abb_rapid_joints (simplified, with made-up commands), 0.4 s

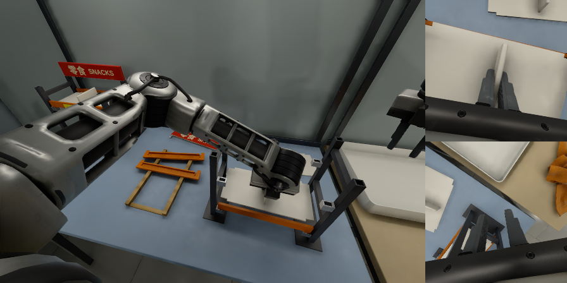R joints 98 30 -89 62 -92 100 61, 571 -246 284, 2 -11 -99, -50 -86 9, 28. L joints 88 12 -111 97 -122 73 104, 473 14 109, 44 7 -90, 14 -99 0, 8. Torso joints 443. Base. Head 24 39. Camera 118 35 546, 70 32 -63, 41 -91 0
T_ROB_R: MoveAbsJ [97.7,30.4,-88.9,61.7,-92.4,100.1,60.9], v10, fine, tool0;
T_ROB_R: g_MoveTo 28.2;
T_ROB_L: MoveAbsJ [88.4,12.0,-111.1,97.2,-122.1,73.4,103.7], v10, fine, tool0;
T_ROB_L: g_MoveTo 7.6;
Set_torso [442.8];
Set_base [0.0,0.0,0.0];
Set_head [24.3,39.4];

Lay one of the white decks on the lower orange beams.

T_ROB_L: MoveAbsJ [87.6,12.2,-111.4,97.0,-123.1,72.7,104.1], v20, fine, tool0;
T_ROB_L: g_MoveTo 0.0;
